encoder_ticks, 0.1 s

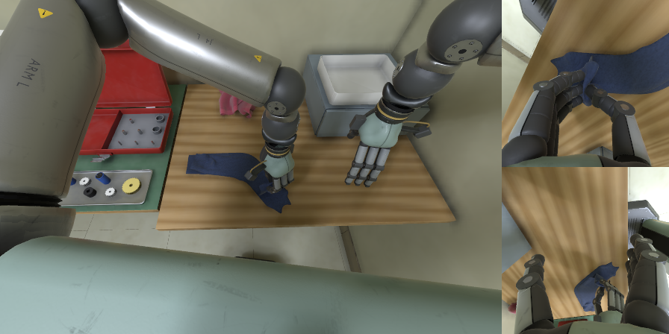R joints 126 47 -120 123 -75 19 -15, 448 -233 164, 1 1 -100, -100 3 -1, 126, tips 0 -76 145, 23 74 147, 0 73 147, -23 74 147. L joints 108 7 -111 111 -63 12 56, 402 -29 68, -5 -3 -100, 74 67 -6, 0, tips 0 8 144, 23 -10 146, 0 -9 145, -23 -10 147. Torso joints 674. Base. Camera 123 7 586, 52 6 -85, 11 -99 0
3487,2578,687,3452,1200,2261,1877,126,0,-76,145,23,74,147,0,73,147,-23,74,147,3274,2126,782,3308,1326,2186,2680,0,0,8,144,23,-10,146,0,-9,145,-23,-10,147,674,0,0,2048

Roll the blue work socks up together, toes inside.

3487,2579,686,3451,1200,2261,1875,126,0,-76,145,23,74,147,0,74,147,-23,74,147,3268,2196,766,3276,1344,2224,2584,0,0,3,142,23,-10,146,0,-1,142,-23,-9,147,674,0,0,2048
